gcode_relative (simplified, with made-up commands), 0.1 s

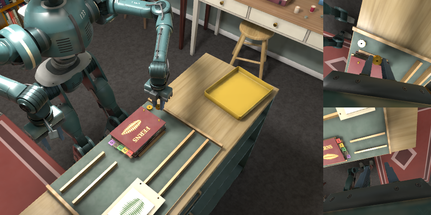R 465 -378 268, 0 1 -100, 1 -100 -1, 42. L 526 71 93, 0 0 -100, 99 16 0, 25. Base. Camera 1084 -568 1085, -42 49 -76, 76 64 0

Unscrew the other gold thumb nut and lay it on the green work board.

T2 G91 G1 X-2.2 Y3.3 Z-6.5 A-0.1 B-0.3 C-1.3 S0.0
